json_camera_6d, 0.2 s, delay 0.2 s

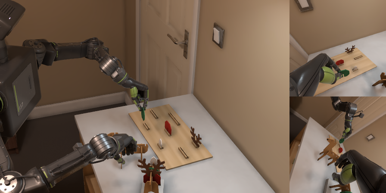R -76 217 1544, 28 69 66, 18 -72 67, 22, tips 15 28 124, 21 65 125, 4 65 125, -12 66 122, -28 68 109. L -11 46 1784, 16 98 15, -93 20 -30, 0, tips 15 -41 124, 16 -54 126, 7 -44 67, -10 -41 60, -21 -40 54. Base. Camera 1947, 1 -84 -53
{"right": {"position": [-0.076, 0.217, 1.544], "rotation": [-0.944, 0.068, 0.322, 0.178, -0.716, 0.675], "gripper": 0.022, "thumb": [0.015, 0.028, 0.124], "index": [0.021, 0.065, 0.125], "middle": [0.004, 0.065, 0.125], "ring": [-0.012, 0.066, 0.122], "little": [-0.028, 0.068, 0.109]}, "left": {"position": [-0.011, 0.046, 1.784], "rotation": [0.327, 0.095, -0.940, -0.932, 0.200, -0.303], "gripper": 0.000, "thumb": [0.015, -0.041, 0.124], "index": [0.016, -0.054, 0.126], "middle": [0.007, -0.044, 0.067], "ring": [-0.010, -0.041, 0.060], "little": [-0.021, -0.040, 0.054]}, "base": [0.000, 0.000, 0.000]}

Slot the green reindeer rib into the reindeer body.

{"right": {"position": [-0.076, 0.217, 1.544], "rotation": [-0.944, 0.068, 0.322, 0.178, -0.716, 0.674], "gripper": 0.022, "thumb": [0.016, 0.029, 0.124], "index": [0.021, 0.065, 0.125], "middle": [0.004, 0.065, 0.125], "ring": [-0.012, 0.066, 0.122], "little": [-0.028, 0.068, 0.109]}, "left": {"position": [-0.028, 0.082, 1.695], "rotation": [0.203, 0.117, -0.972, -0.974, 0.125, -0.188], "gripper": 0.000, "thumb": [0.016, -0.046, 0.123], "index": [0.017, -0.048, 0.124], "middle": [0.007, -0.044, 0.067], "ring": [-0.010, -0.041, 0.060], "little": [-0.021, -0.040, 0.054]}, "base": [0.000, 0.000, 0.000]}
